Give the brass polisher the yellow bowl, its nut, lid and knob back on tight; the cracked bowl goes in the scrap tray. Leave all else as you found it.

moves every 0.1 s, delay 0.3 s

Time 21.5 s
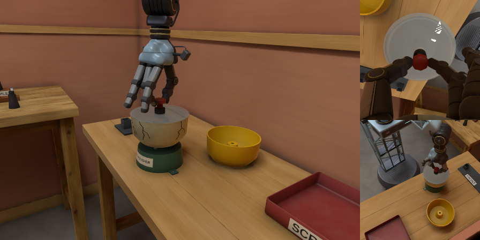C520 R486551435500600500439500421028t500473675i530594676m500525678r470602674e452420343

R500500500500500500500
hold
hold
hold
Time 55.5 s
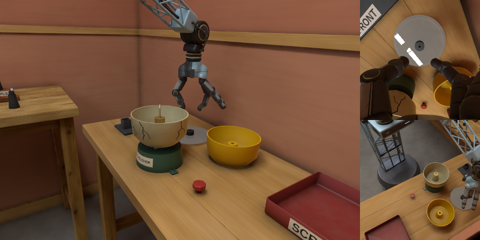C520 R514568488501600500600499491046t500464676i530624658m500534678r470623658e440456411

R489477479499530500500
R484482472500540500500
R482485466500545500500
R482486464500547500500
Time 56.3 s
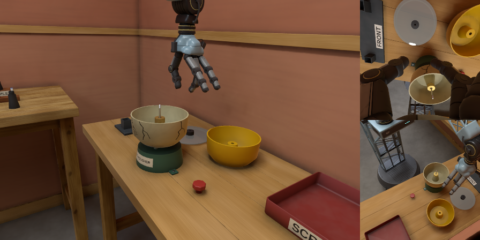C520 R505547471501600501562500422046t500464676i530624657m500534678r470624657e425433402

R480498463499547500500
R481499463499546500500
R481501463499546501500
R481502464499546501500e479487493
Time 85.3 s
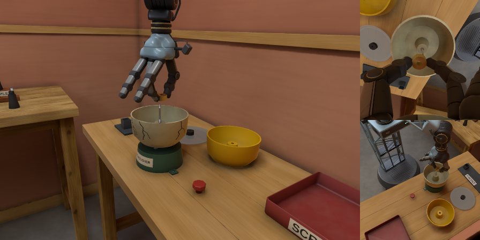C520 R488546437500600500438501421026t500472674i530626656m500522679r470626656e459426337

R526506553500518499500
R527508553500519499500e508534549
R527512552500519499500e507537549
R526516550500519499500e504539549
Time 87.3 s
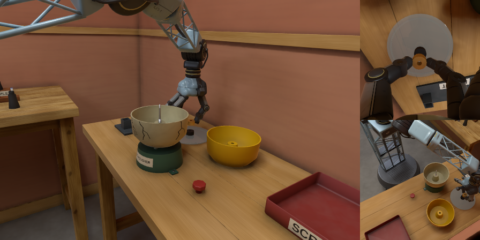C520 R514587488500600500404500473025t500473675i530626656m500522679r470626656e470476390

R498513500
R498517500
R499515500
R500510500
R500507500e503507500
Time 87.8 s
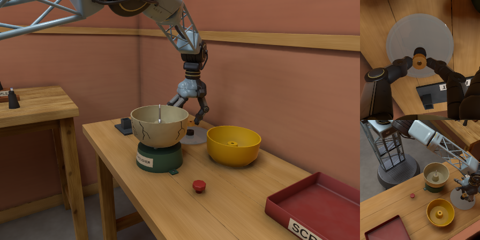C520 R514589488500600500404500473025t500473675i530626656m500522679r470626656e470477390

R500504500
hold
hold
hold
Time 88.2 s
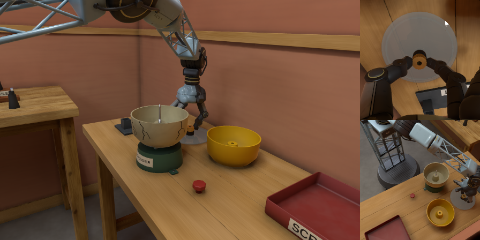C520 R514594488500600500404500473025t500473675i530626656m500522679r470626656e471480391

Rt500506498m500498499
R500500500t500499500m500499500
Rm500500499
Rm500499500
Rt500499500m500500499
Rt500499500m500501500
Rt500495500m500505500
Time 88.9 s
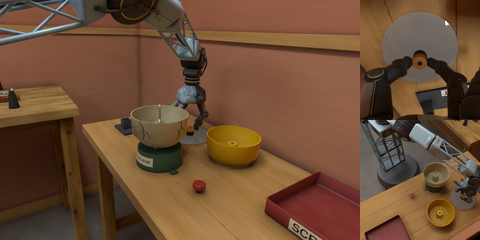C520 R514594488500600500404500473029t500472676i530626656m500524679r470626656e471480390

Rt500490500i500499501m500511499r500499501
R500494500t500496500m500504499
R500482500t500495500m500504499
R499467498500502500500t500495500m500504500
R498453495500504500500t500494500m500506500
R496445492500508500500t500496500
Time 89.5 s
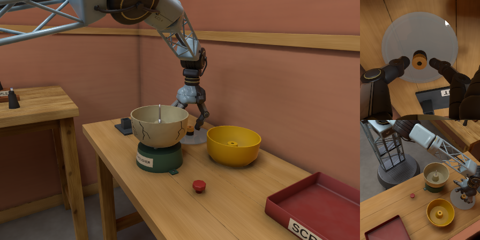C520 R514594488500600500404500473043t500465676i530626656m500531678r470626656e471480390

R495442490500515500500t500499500
R492444486499521500500t500501500m500501500
R490447480499524500500e488457480
R486453472499525500500
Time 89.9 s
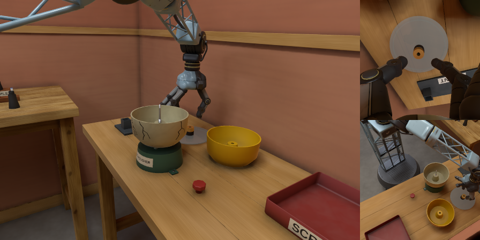C520 R513577487500600501402500478052t500460676i530625657m500536678r470625656e469468387

R482463462500526501500
R476474455500526501500
R474483449499526501500
R473488447499526501500
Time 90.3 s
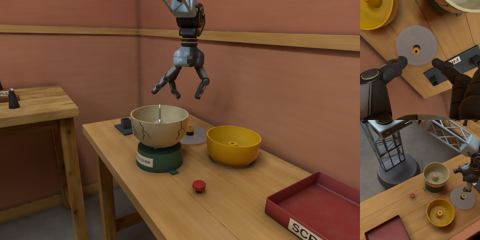C520 R509556479501600500401501510052t500461676i530625657m500537678r470625656e464450378

R473490447499526501500
R474491449499526501500
R476494452499526501500
R479502460499524501500e479476479
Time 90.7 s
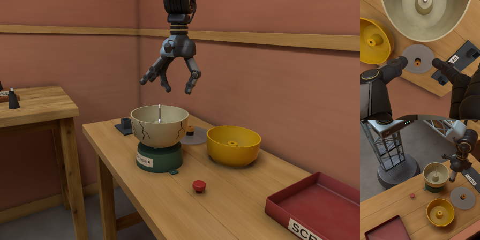C520 R499547460501600500411500545052t500461676i530625657m500537678r470625656e454430364

R484513470500520501500
R490528480499514501500
R496543490499507501500
R498548497
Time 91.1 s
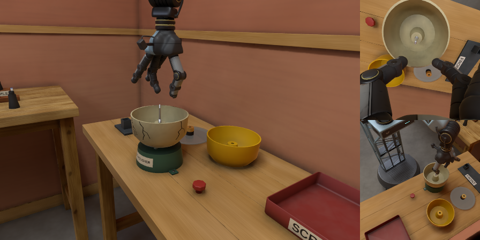C520 R489545441501600500433500574052t500461676i530625657m500537678r470625656e443415353

R500543499500500500500
R499530500
R499520500
R500512500
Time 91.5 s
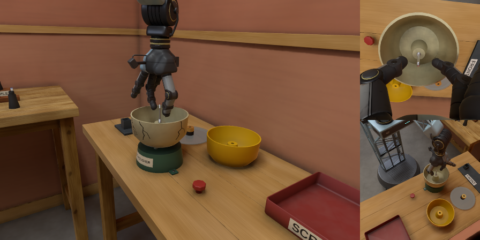C520 R486560436499600499443500582052t500461676i530625657m500537678r470625656e446418355

hold
R500501500
hold
hold
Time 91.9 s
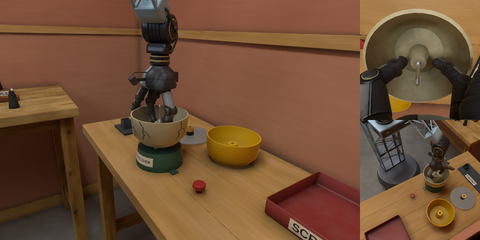C520 R486570436500600500443500582052t500461676i530625657m500537678r470625657e449422359

Rt500501500m500498500
Rt500505500m500495500
Rt500508500m500492500
Rt500511500m500490500
Rt500512500m500489500
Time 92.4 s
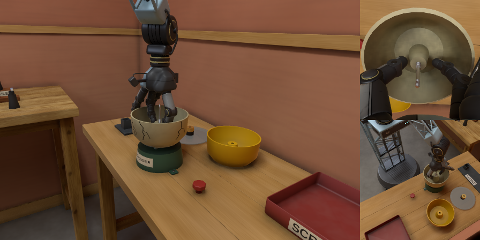C520 R486570436500600500443500582052t500461676i530625657m500536678r470625657e449423359

Rt500501499m500498499r500499501
Rt500507497i500497502m500489495r500496504
Rt500516494i500494505m500475489r500493506
Rt500523491i500493506m500467485r500493506
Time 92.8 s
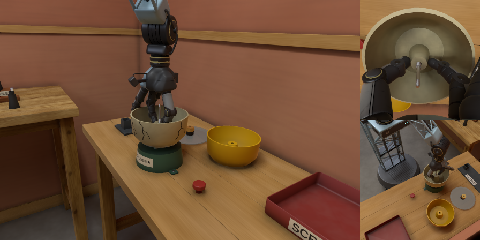C520 R486570436500600500443500582034t500469676i530625657m500527678r470625657e449422359

Ri500492506r500492506
Rt500525491i500492506m500467486r500492506
Ri500492506r500492506
Ri500492505r500492505
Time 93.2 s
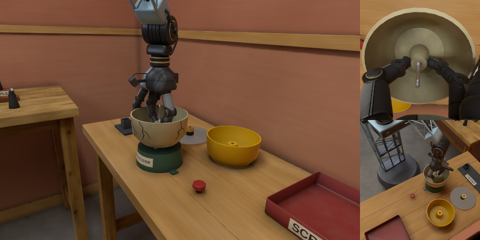C520 R486570436500600500443500582031t500470675i530620661m500524676r470619662e449423359

Ri500492505r500492505
R500494500i500492505r500492505
R500482500i500492505r500492505
R500467500
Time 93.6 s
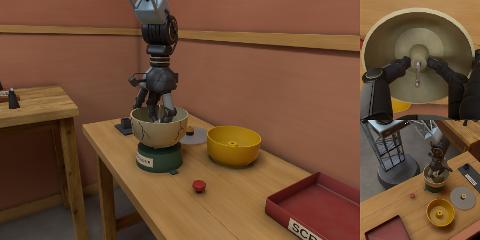C520 R486570436500600500443500582030t500470675i530611667m500523677r470612667e449423359

R500452499i500492505m500469486r500492505
R500444500
R500442500
R502448499i500492505m500470486r500492505
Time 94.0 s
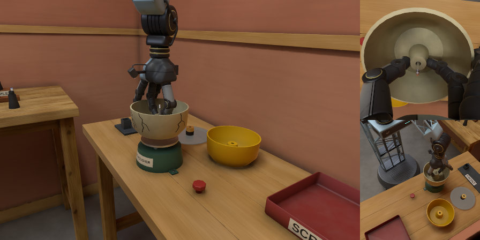C520 R486561436500600500443500582030t500469676i530609669m500522677r470609669e447420357

R507459496
R516472490
R528485482e507501486
R539495474
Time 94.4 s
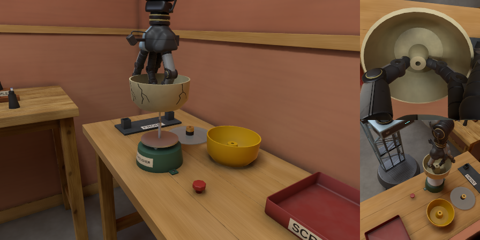C520 R487540435500600500443500582030t500468676i530608669m500522677r470608670e438411350

R547501470
R549504469
R548509468i500492505m500472487
R548513468
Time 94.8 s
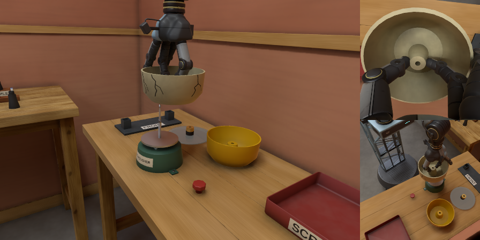C520 R499534427500600500443500582030t500468676i530608670m500521677r470608670e439410345

R548517469
R547519470
R546521469
R546521470
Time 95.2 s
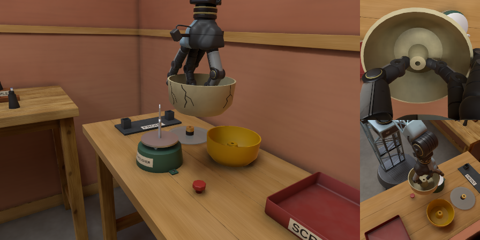C520 R518538414499600500443500582030t500468676i530608670m500521677r470608670e447415339

R546520470
R546520470e527527487
R546520470
R546520469
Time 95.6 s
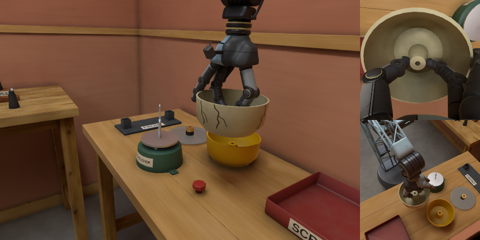C520 R537547402499600500443500582030t500468676i530608670m500521677r470608670e458424335

R546520471
R546520470
R547521470
R547520470
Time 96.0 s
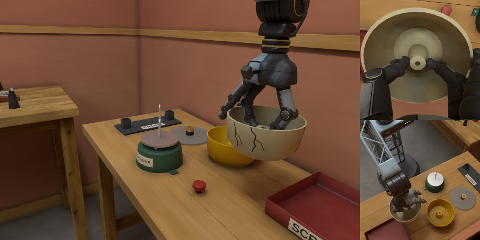C520 R556556389499600500443500582030t500468676i530608670m500521677r470608670e469436331

R546520470
R545521470
R543522472
R537526477
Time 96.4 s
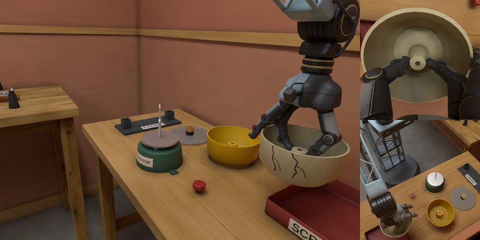C520 R575564377499600500443500582030t500468676i530608670m500521677r470608670e479450328

R527533484
R515538491
R506536497500500499500t500528489i500492504m500473488
R501528500
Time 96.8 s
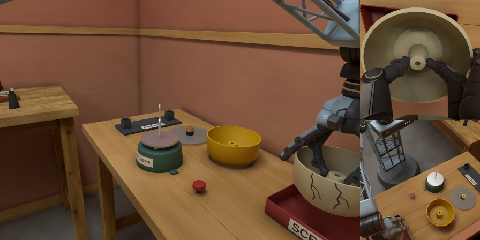C520 R591574366499600500443500582030t500468676i530608670m500521677r470608670e487468327

R499519501
R500511501i500492505
R499504500
hold
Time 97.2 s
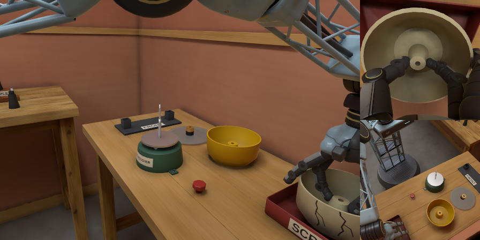C520 R594588364500600500443500582030t500468676i530606670m500521677r470608670e491480328

hold
hold
Rt500516495i500495503m500485494r500496502
Rt500501500i500499500m500498500r500499500
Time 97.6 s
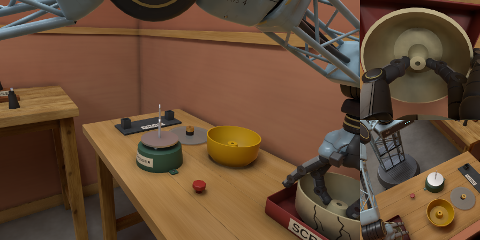C520 R594590364500600500443500582031t500467676i530607670m500521677r470607670e491481328

Rt500499500i500499500m500501500r500501500
Ri500500501r500500501
Ri500499501m500501500r500499501
Rt500500499i500499501
Rt500497499m500504500r500493504
Rt500494499i500509494m500512500r500506495
R500496500t500491499i500512491m500515501r500509493
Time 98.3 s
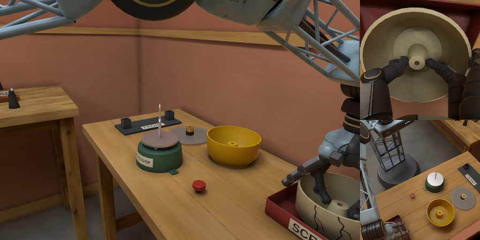C520 R594590364500600500443500582035t500464677i530608670m500523677r470610669e491480328

R500486500t500489499i500512491m500516501r500517486
R500471501t500490500i500510492m500512501r500514489e496486497
R499462501t500496500r500508493
R496464506t500501500i500504496m500504500r500505496
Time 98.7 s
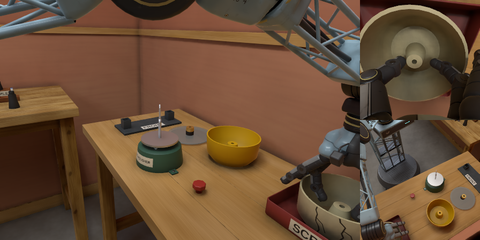C520 R594589364500600500443500582055t500456676i530616665m500535678r470609669e491480328

R491473516t500503500r500505496
R484483529500499500500t500503500i500502498r500505496
R478492539i500505496r500505496
R473496545500498500500i500505496r500505496
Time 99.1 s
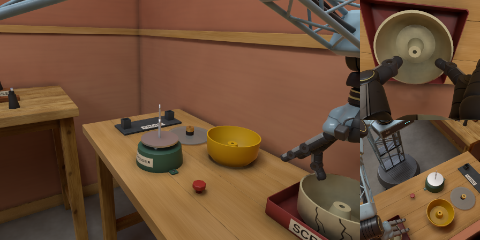C520 R593575366500600500443500582070t500451676i530623659m500544678r470617664e489473327

R471498549
R472498548500498501500
R472499549500498501500
R472499549
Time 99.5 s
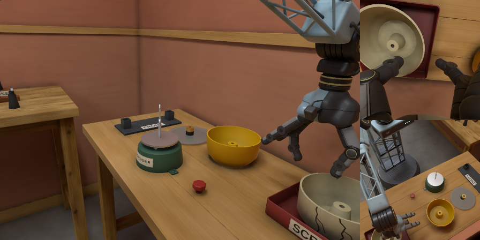C520 R584572382501600500441501581069t500452676i530625657m500544678r470623659e486465332

R472498549500498500500
R472497549e493494521
R472499549501498500500
R472499548
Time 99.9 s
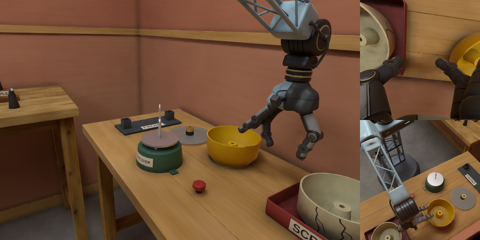C520 R573571402500600500440500580068t500453676i530624658m500544678r470624657e483460342

R472499548500498500500
R472498548500498500500
R473499547500498500500
R477502541
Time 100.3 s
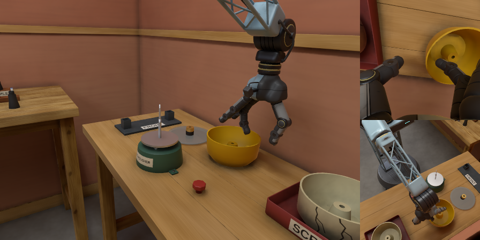C520 R561571422500600500438500578068t500453676i530624658m500544678r470624657e480458351

R482509532500498500500
R489514520
R495515509
R498511502
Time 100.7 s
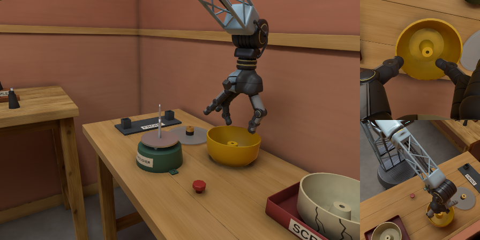C520 R551571440501600500436501577068t500453676i530624658m500544678r470625657e476458362

hold
hold
hold
hold
